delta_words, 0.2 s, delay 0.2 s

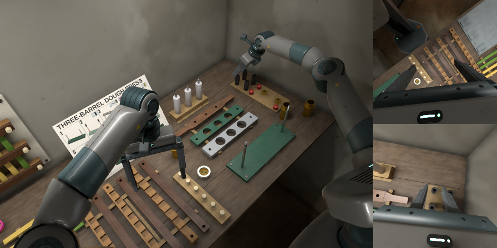R 214 900 1150, -33 88 33, 72 1 69, 46. L -120 686 404, 5 98 -19, -97 0 -26, 128. Base. Camera 997, -5 75 66, 100 6 0

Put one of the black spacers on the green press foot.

R left 1 down 2 away 4 tipaway 1 cw 1 L near 1 B500500500
